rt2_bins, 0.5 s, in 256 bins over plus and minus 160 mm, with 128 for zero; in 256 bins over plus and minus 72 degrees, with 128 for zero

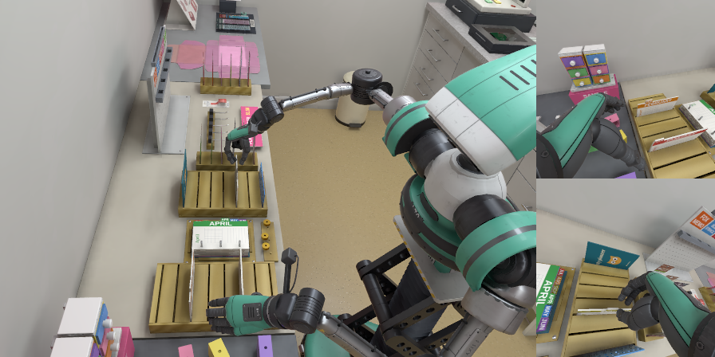R 486 -444 130, -1 14 -99, 85 -52 -8, 13, tips 15 33 124, 24 61 125, 6 61 126, -10 40 66, -22 39 60. L 547 114 171, 0 -56 -83, -100 0 -1, 96, tips 15 12 123, 21 -106 124, 4 -106 125, -13 -107 122, -28 -104 102. Base. Camera 640 631 1001, -18 -73 -65, -98 16 9

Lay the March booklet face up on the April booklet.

0 127 128 126 113 118 162 219 128 128 128 128 128 128 128 128 128 128 128 128 128 128 128 128 128 128 128 128 128 0 128 128 128 128 128 128 128 128 128 128 128 128 128 128 128 128 128 128
